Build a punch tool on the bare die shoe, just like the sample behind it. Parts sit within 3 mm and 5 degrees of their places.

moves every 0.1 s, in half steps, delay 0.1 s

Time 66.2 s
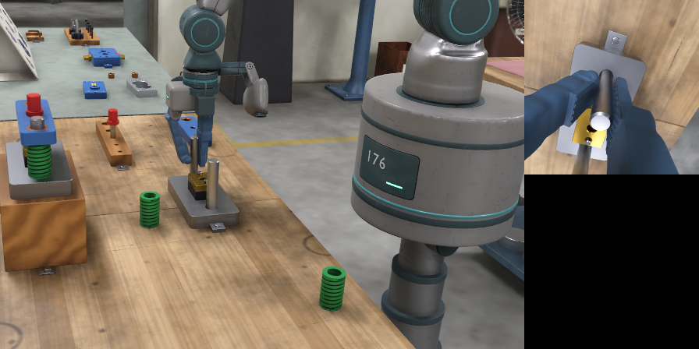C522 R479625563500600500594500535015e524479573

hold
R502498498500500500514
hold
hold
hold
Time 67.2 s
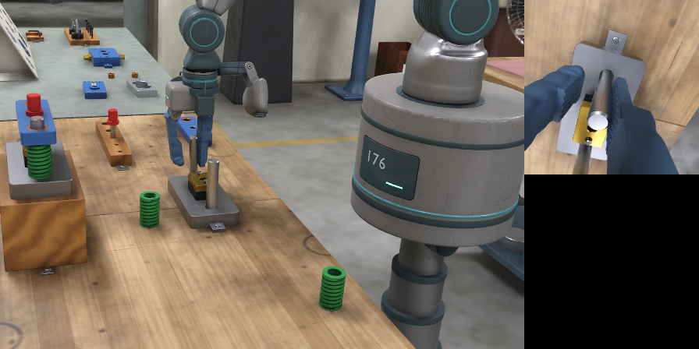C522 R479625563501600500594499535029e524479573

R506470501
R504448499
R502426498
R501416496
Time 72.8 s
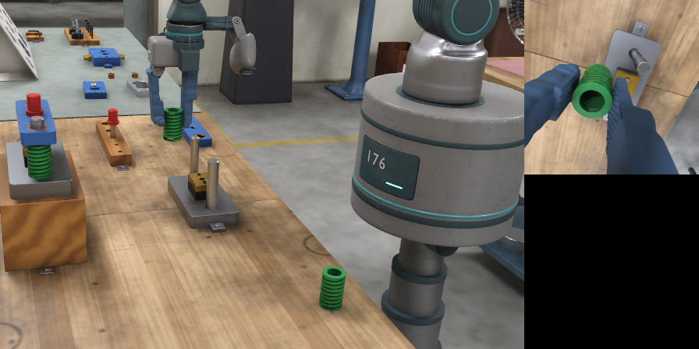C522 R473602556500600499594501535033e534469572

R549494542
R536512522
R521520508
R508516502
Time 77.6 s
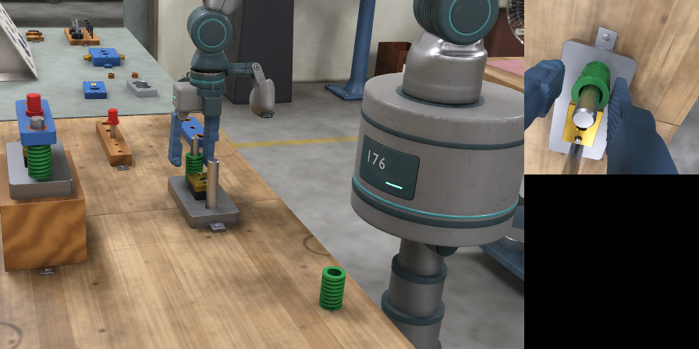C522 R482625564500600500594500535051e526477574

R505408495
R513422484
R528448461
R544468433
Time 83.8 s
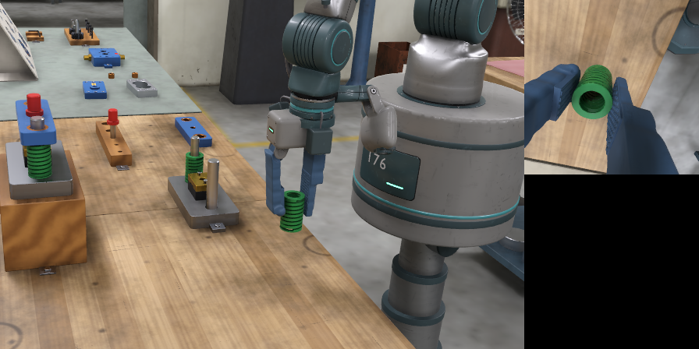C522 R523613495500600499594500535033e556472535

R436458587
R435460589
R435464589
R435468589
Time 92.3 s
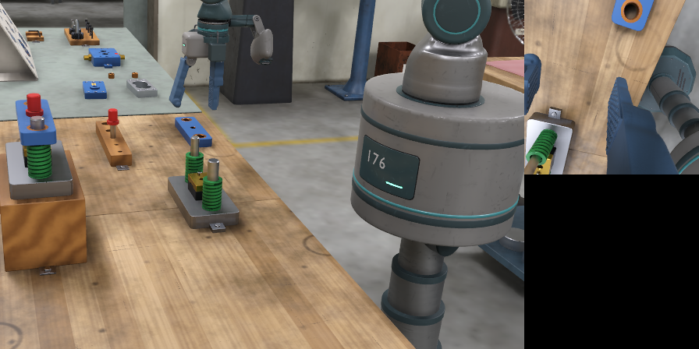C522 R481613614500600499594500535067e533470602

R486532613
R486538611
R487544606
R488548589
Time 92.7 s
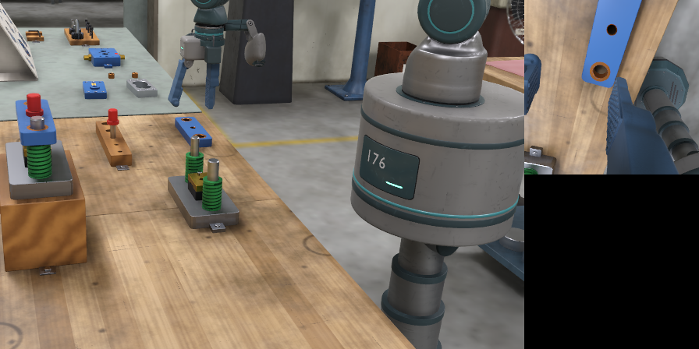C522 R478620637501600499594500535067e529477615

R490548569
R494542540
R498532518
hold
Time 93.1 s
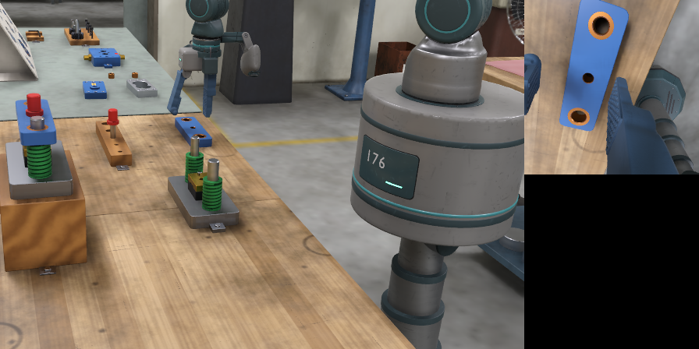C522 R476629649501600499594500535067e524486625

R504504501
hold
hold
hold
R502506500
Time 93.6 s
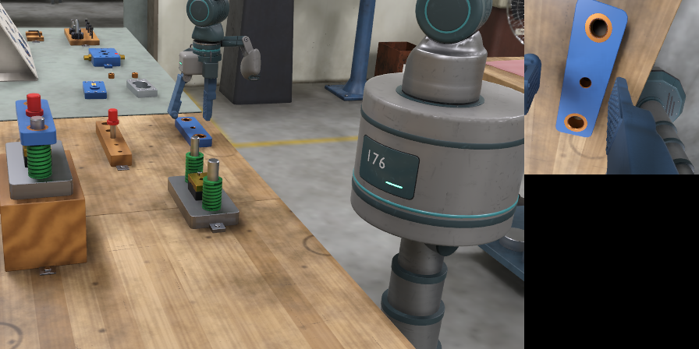C522 R476631649500600500594500535067e523488626

R502518500
R502528500
R502532500
R502526498
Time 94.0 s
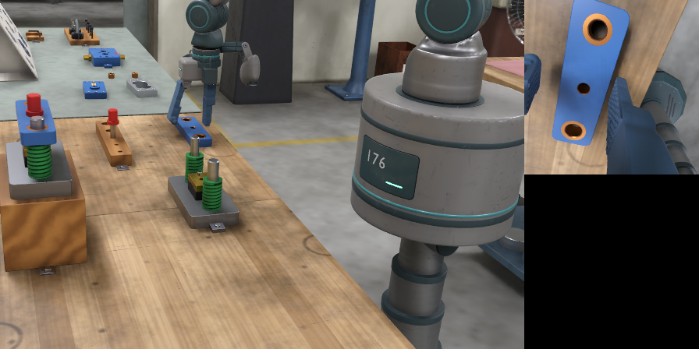C522 R476635649500600500594500535067e522491627

R502518498
R500510498
R498504498
R498500498
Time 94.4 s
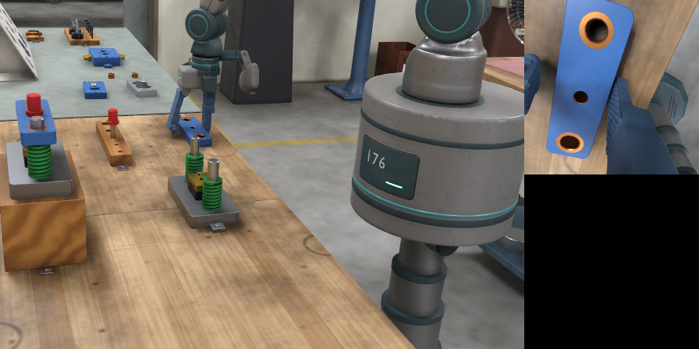C522 R476639649500600500594500535067e520494627

hold
hold
R502496500500500500470
hold
hold
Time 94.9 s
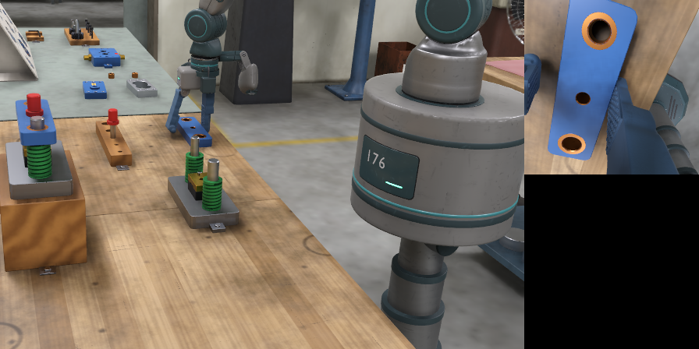C522 R475639649500600500594500535067e519494627

hold
hold
hold
hold
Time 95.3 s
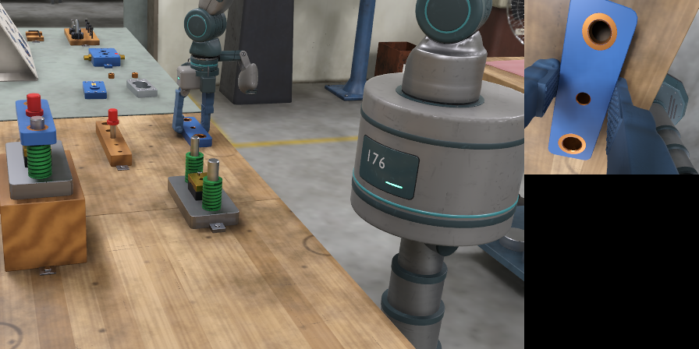C522 R475639649500600500594500535050e519494627

hold
R504480499
R508462491
R518444471
R533438447
R539438426
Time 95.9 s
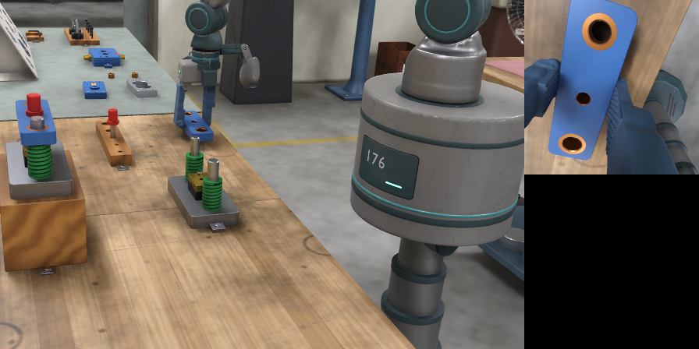C522 R477634647501600500594499535050e522489625

R540440414
R533446407
R525448403
R522452398
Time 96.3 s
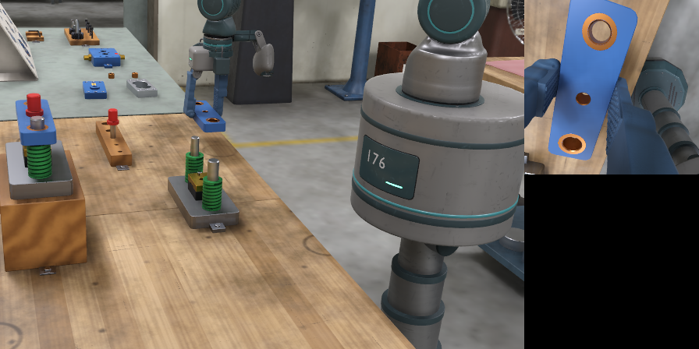C522 R484623630500600501594500535050e529477614

R521454396
R519458396
R517460395
R515460393
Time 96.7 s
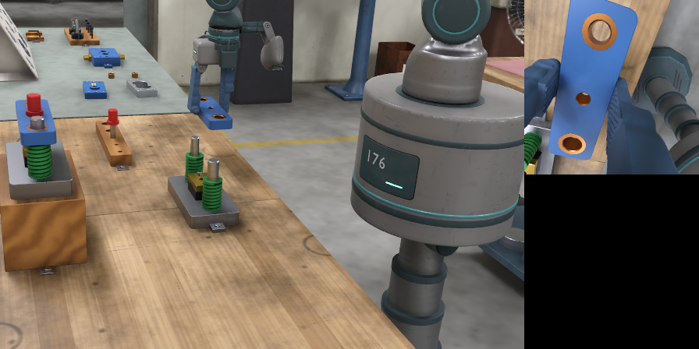C522 R488614610500600501594499535050e534469601

R515462393
R516464391
R514468391
R510472390
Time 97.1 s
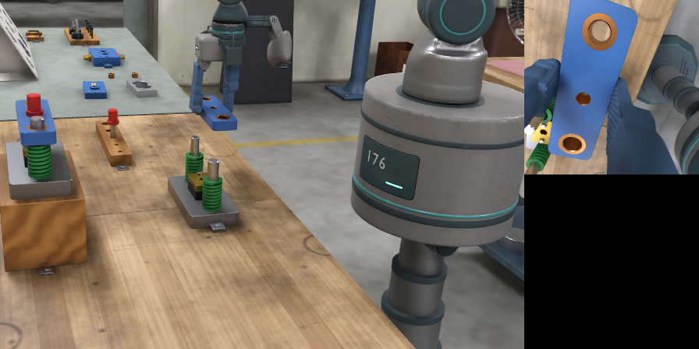C522 R490608589500600501594499535050e540463588

R508476389
R499482392
R491492394
R485506411
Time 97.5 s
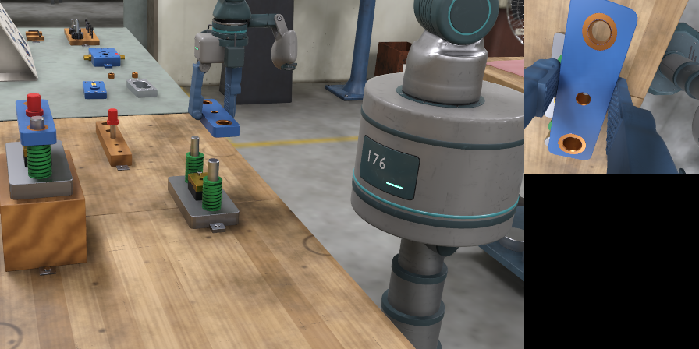C522 R491604567500600501594499535050e544462578

R485518432
R491524464
R497522485
R498512498
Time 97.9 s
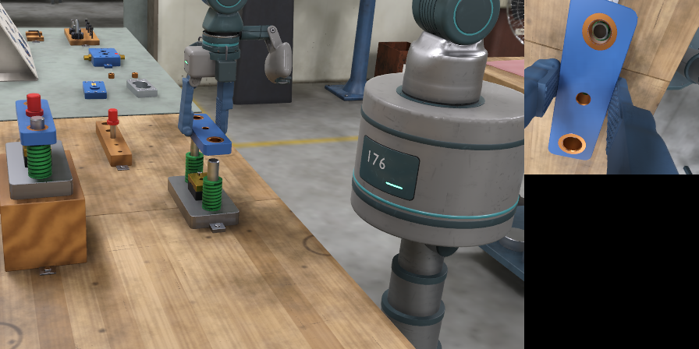C522 R488607553501600501594499535050e540466570

hold
hold
hold
R502498498
R504500501500500502500
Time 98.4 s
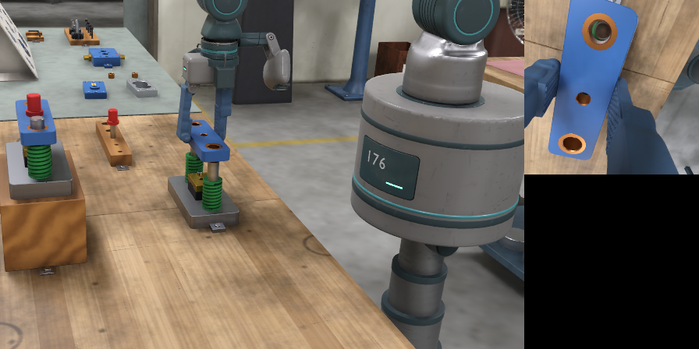C522 R488609552501600500594499535050e538467569

R504504501
R504506501
R502508500
R502506500
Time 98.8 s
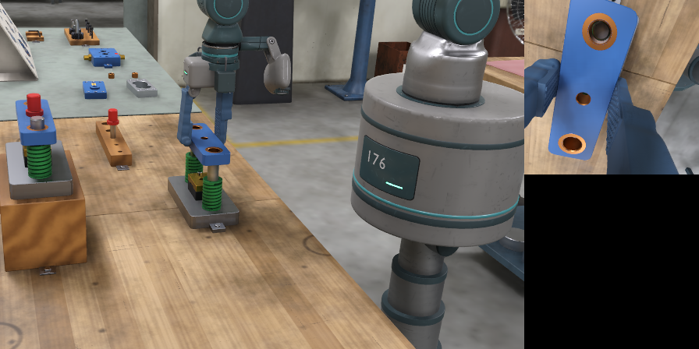C522 R488611552500600500594500535050e538468569

R502506500
R504506499
R502508498
R502506498
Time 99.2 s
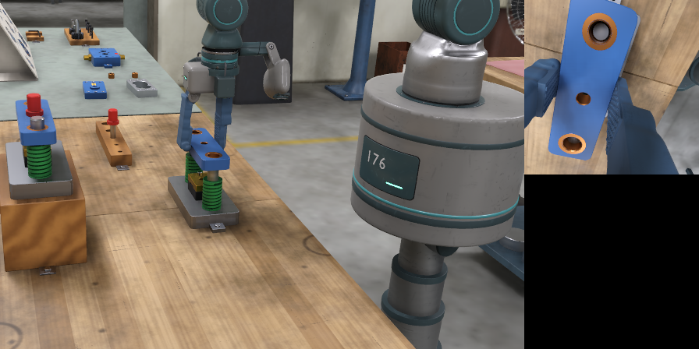C522 R488614552500600500594500535050e536469569

R502506500
R502506500
R504508501
R502506500
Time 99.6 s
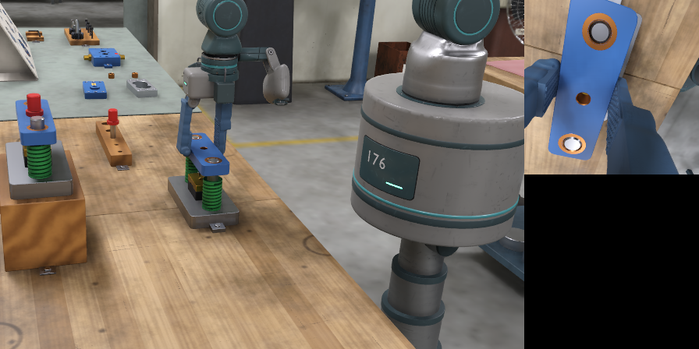C522 R488616552500600500594500535050e534470568

R504506501
R502506500
R502508498
R502506498
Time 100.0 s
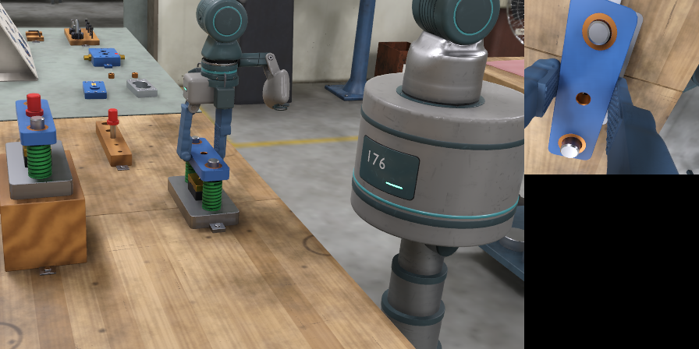C522 R488619553500600500594500535050e533472568

R502504498
hold
hold
R502496500
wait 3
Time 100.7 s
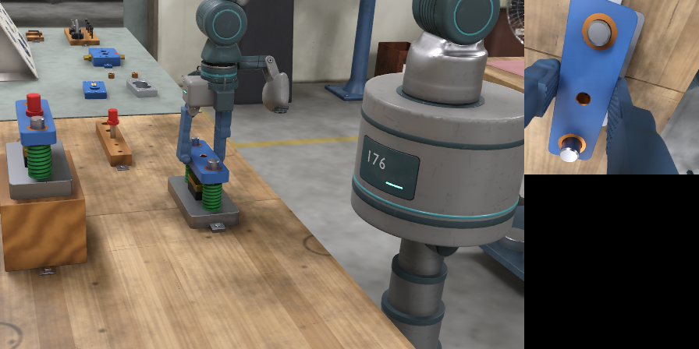C522 R488619552500600500594500535050e532473567

hold
hold
hold
hold
R502498500500500500513
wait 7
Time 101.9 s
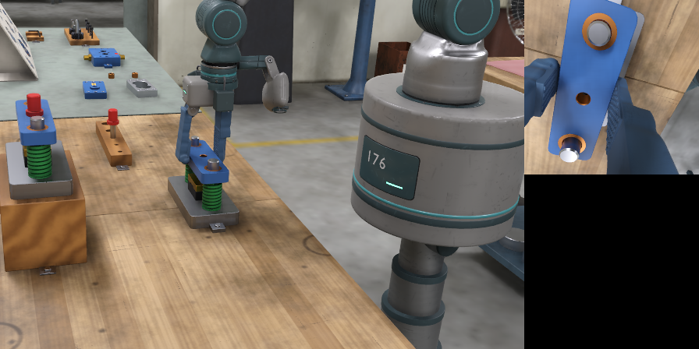C522 R488619552500600500594500535059e532473567

R504496501
R506496501
R508490502
R506472501
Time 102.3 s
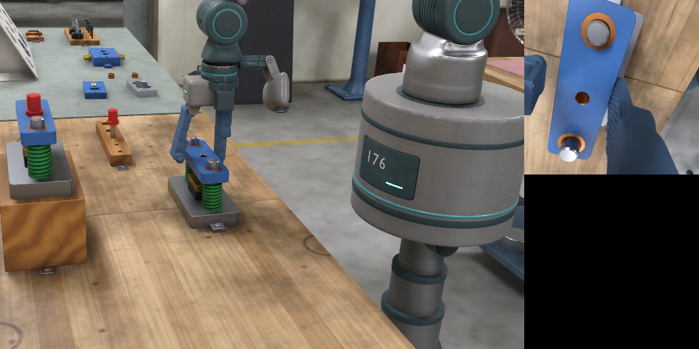C522 R488619553500600500594500535063e532473567

R502452502500500500474
R491440513
R478442528
R455452552
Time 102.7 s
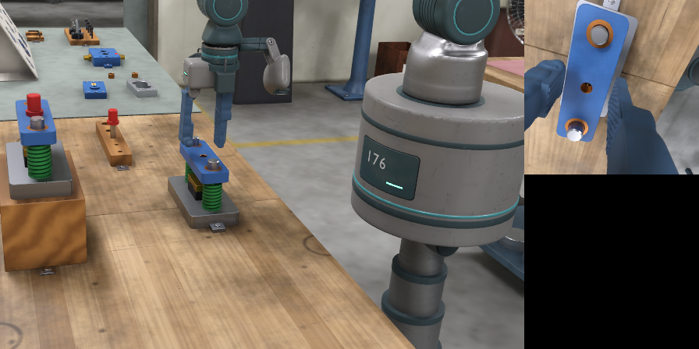C522 R488610554500600500594500535037e537468570

R435464573
R426476585
R423482589
R423488591
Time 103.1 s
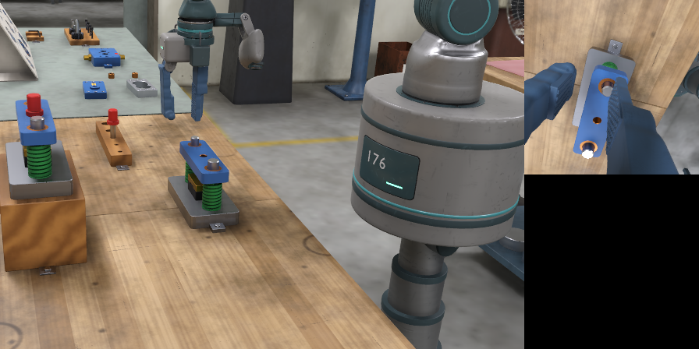C522 R474604569501600499594499535037e536467578

R423494591
R423500591
R423502589
R423506589
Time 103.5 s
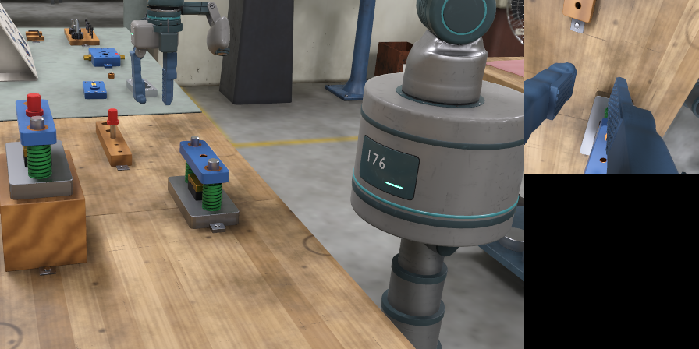C522 R458603587501600499594499535037e528473587

R423508589
R423514589
R426520585
R436526575
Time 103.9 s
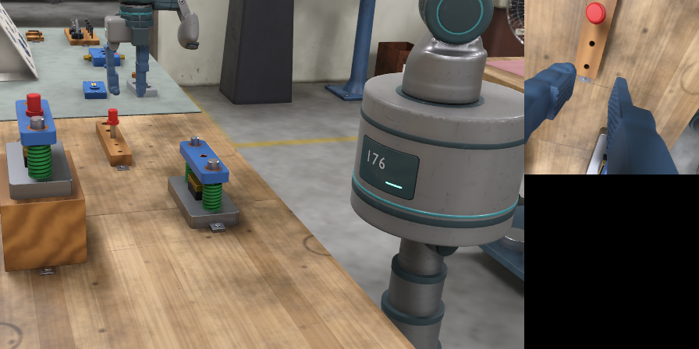C522 R442605606501600500594499535037e519483597

R449530559
R471530535
R487526516
R497514504
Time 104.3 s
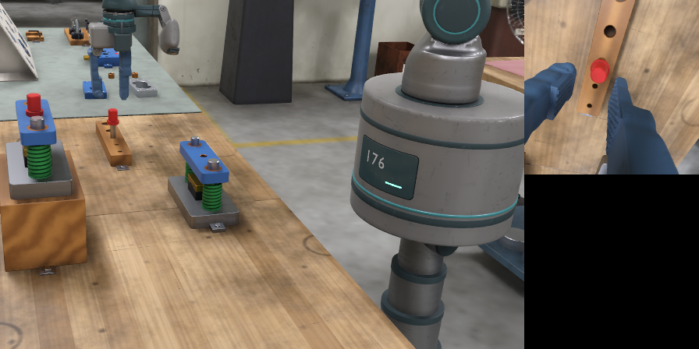C522 R433612616501600500594499535037e511495603

hold
hold
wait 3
R505496497
hold
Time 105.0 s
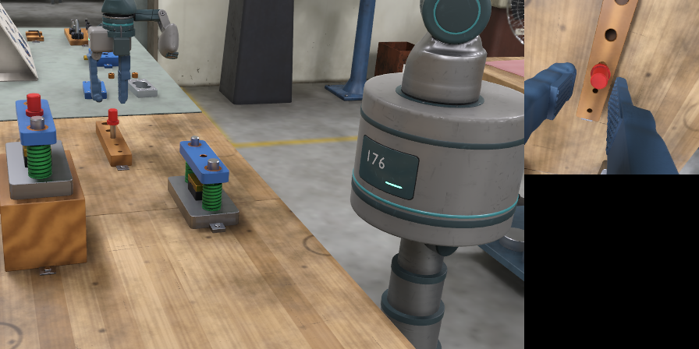C522 R432613617500600500594500535037e510497604

hold
hold
R502506498
R500518498
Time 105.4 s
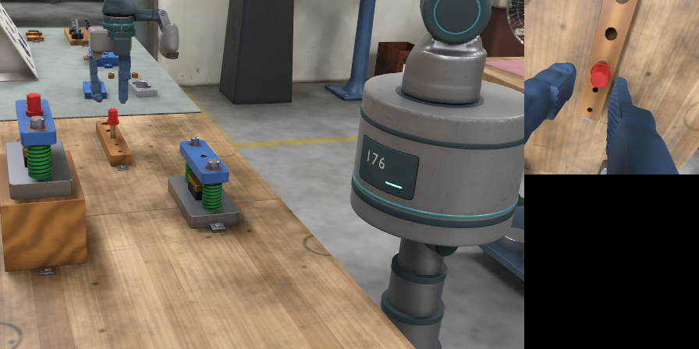C522 R432613616500600500594500535037e510496603

R500532498
R500536498
R502532500
R502520500
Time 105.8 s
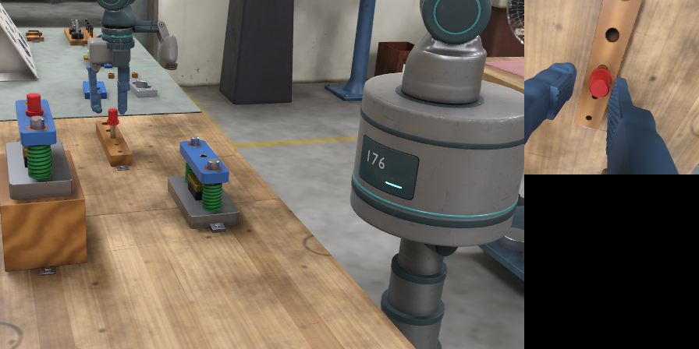C522 R432620616501600500594499535037e508500604

R502510498
R498504498
hold
hold
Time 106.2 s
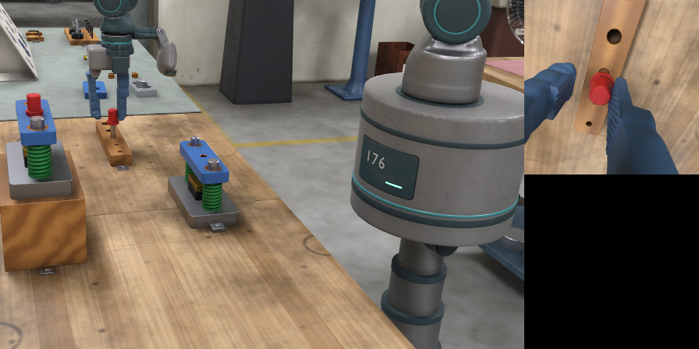C522 R431623616500600500594500535037e507502604

hold
R504496499500500502463
hold
hold
R502496500
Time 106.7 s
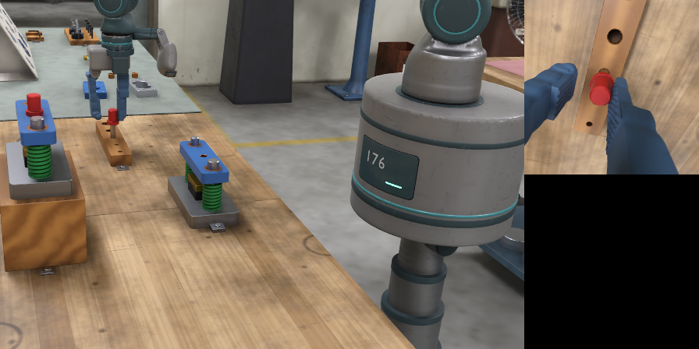C522 R431623616500600500594500535029e507502604

hold
R502496500500500500500
hold
hold
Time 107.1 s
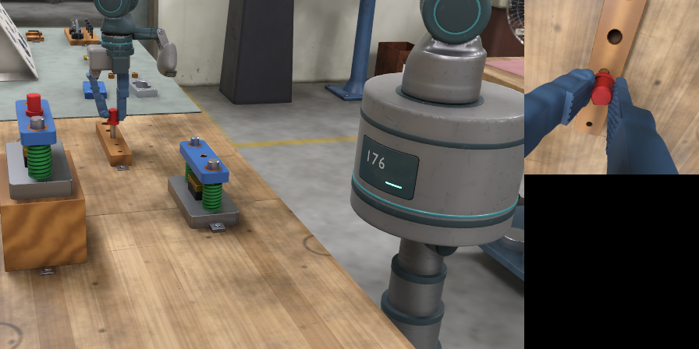C522 R431623616500600500594500535019e507502604

hold
R502476500
R504456499
R510434492
R518428479
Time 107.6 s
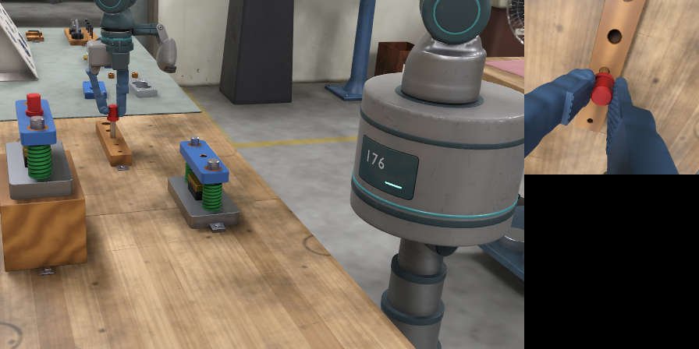C522 R431619616500600500594500535019e508500604

R535426458
R551434437
R564442423
R569448418
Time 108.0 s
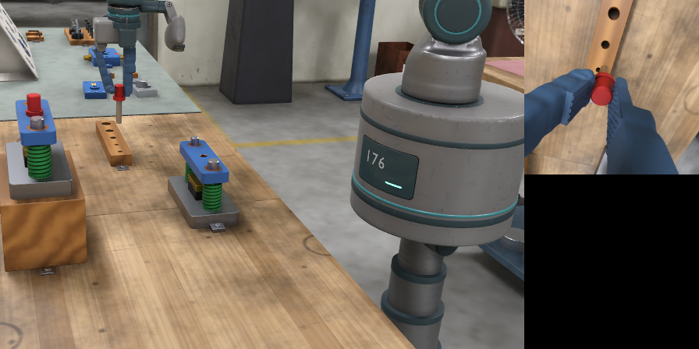C522 R437606608499600500594501535019e516488599

R572456416
R572460416
R572466414
R572468414
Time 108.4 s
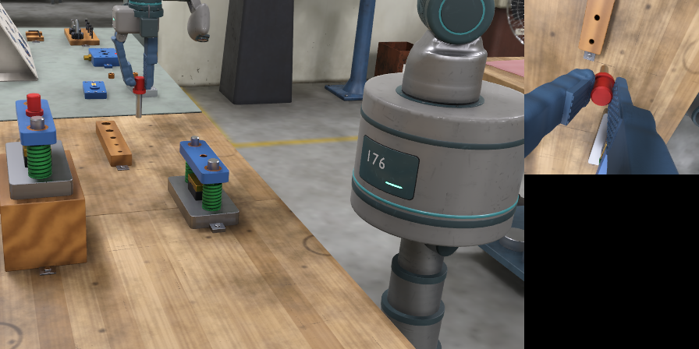C522 R451597592499600500594501535019e526475590

R574472413
R575474411
R575480411
R575486411
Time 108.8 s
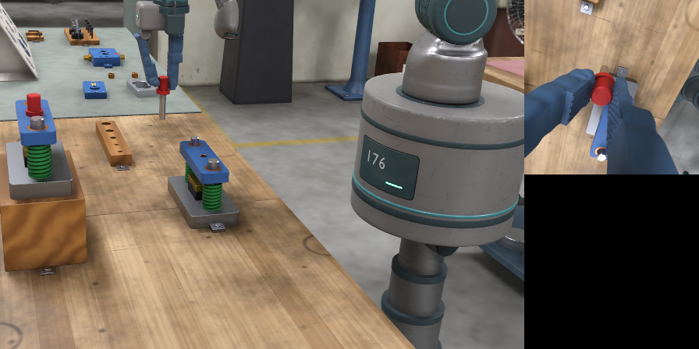C522 R465592574499600500594501535019e537466582

R574494413
R572502414
R561516429
R547528446
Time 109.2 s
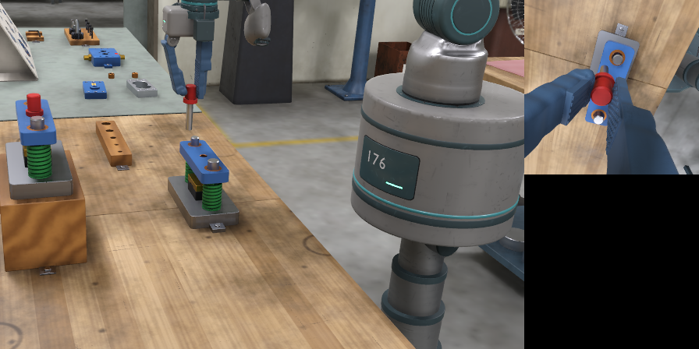C522 R480591556499600500594501535019e546461575

R526532471
R513528488
R504516499
R504504501
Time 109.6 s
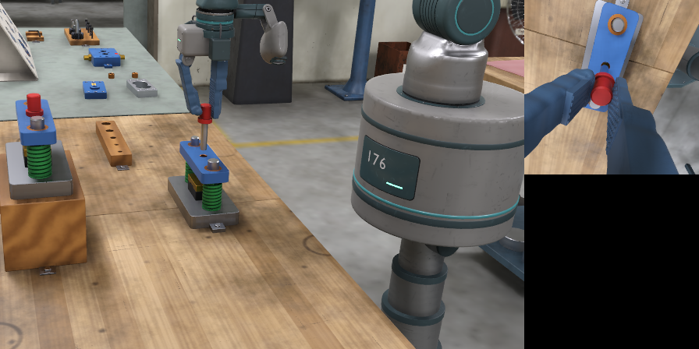C522 R486597549500600500594500535019e545462570

hold
hold
hold
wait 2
R502498500
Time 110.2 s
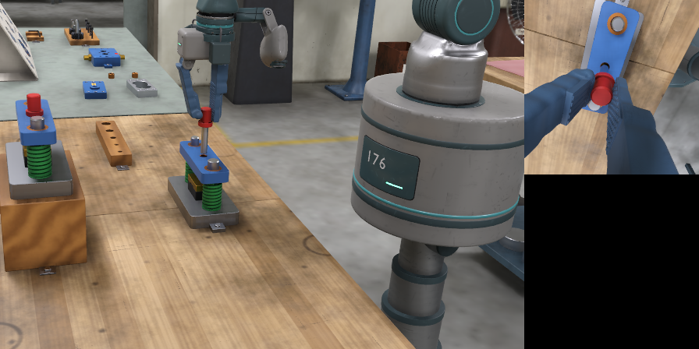C522 R486598549500600500594500535019e544463570

hold
hold
R502496500
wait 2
R502498500
R502502500
R502506500
R504508499
R504508499
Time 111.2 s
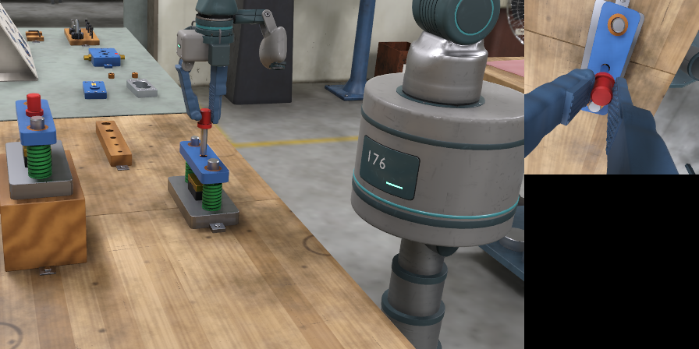C522 R485599549500600500594500535019e544463570

R504508501
R502508500
R502508500
R502508500
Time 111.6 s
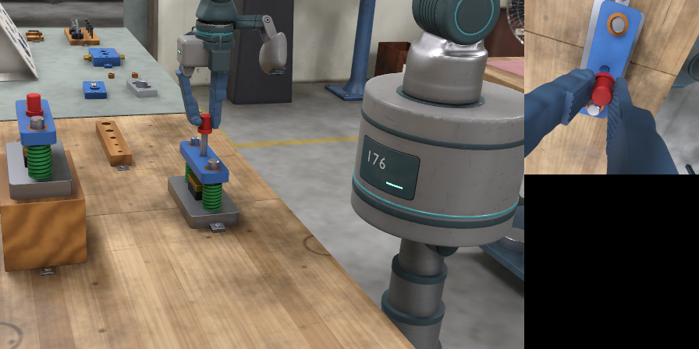C522 R486602549500600500594500535019e542464570

R502508500
R502508500
R502508498
R502508498
